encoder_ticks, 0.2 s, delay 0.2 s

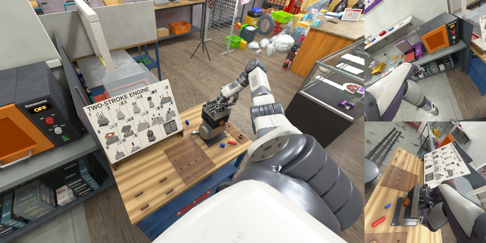R joints 28 53 28 38 60 -104 -105, 409 -668 242, 1 1 -100, 54 84 1, 5, tips 17 32 107, 18 61 108, 6 43 74, -10 40 66, -21 39 60. L joints -13 67 52 117 85 -95 16, 395 466 514, 0 -17 -98, -100 -1 0, 96, tips 15 12 123, 21 -106 124, 4 -106 125, -13 -107 122, -28 -104 102. Torso joints 904. Base. Head -44 47. Camera 108 -56 815, 49 -48 -73, -70 -72 0
2369,2651,2369,2483,2726,859,853,5,17,32,107,18,61,108,6,43,74,-10,40,66,-21,39,60,1901,2813,2641,3385,3012,970,2230,96,15,12,123,21,-106,124,4,-106,125,-13,-107,122,-28,-104,102,904,0,0,2048,1546,2582

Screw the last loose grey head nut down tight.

2269,2605,2484,2622,2714,909,1038,0,18,43,101,20,49,101,6,43,73,-10,40,65,-21,39,59,1901,2813,2642,3385,3013,969,2230,96,15,12,123,21,-106,124,4,-106,125,-13,-107,122,-28,-104,102,903,0,0,2048,1547,2582
